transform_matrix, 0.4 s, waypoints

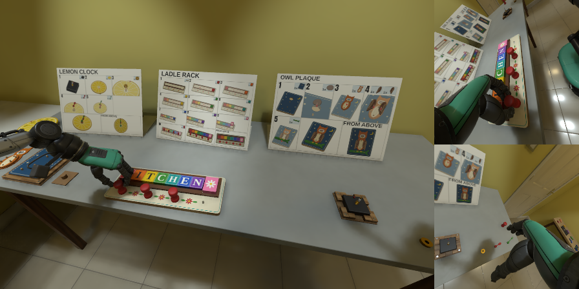R 421 -411 270, -1 0 -100, 69 -72 -1, 96, tips 15 -12 123, 21 106 124, 4 106 125, -13 107 122, -28 104 102. L 436 407 56, 0 5 -100, -44 90 4, 24, tips 15 -28 124, 23 -70 125, 5 -63 123, -10 -42 56, -22 -41 51. Base. Head 11 32. Camera 148 18 496, 76 17 -63, 20 -98 -3
right matrix: 0.720 0.694 -0.007 0.421 0.694 -0.720 0.002 -0.411 -0.004 -0.006 -1.000 0.270; gripper: 0.096; thumb: 0.015 -0.012 0.123; index: 0.021 0.106 0.124; middle: 0.004 0.106 0.125; ring: -0.013 0.107 0.122; little: -0.028 0.104 0.102
left matrix: -0.896 -0.444 0.004 0.436 -0.443 0.895 0.047 0.407 -0.024 0.040 -0.999 0.056; gripper: 0.024; thumb: 0.015 -0.028 0.124; index: 0.023 -0.070 0.125; middle: 0.005 -0.063 0.123; ring: -0.010 -0.042 0.056; little: -0.022 -0.041 0.051
base: 0.000 0.000 0.000
head: 0.199 0.551

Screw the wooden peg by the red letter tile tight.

right matrix: 0.720 0.694 -0.007 0.421 0.694 -0.720 0.002 -0.411 -0.004 -0.007 -1.000 0.270
left matrix: -0.404 -0.915 0.003 0.435 -0.914 0.403 0.048 0.408 -0.045 0.017 -0.999 0.057; gripper: 0.041; thumb: 0.015 -0.019 0.124; index: 0.023 -0.075 0.125; middle: 0.006 -0.073 0.125; ring: -0.010 -0.041 0.062; little: -0.021 -0.040 0.058
head: 0.201 0.549
